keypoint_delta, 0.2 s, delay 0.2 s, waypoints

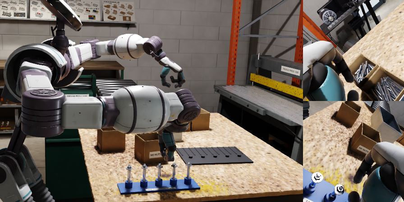R 74 508 1357, 1 100 0, -22 0 98, 8, tips 24 38 133, 26 79 136, 8 54 93. L 129 393 2149, 0 100 0, -100 0 0, 8, tips 24 -38 133, 26 -79 136, 9 -54 93. Base. Camera 615, 1 21 98, 100 -4 0

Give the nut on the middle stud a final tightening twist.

R498500500498500500498499500t500500500i500500500m500500499 L501500500504500500495500500t500500500m500500500 B500500500
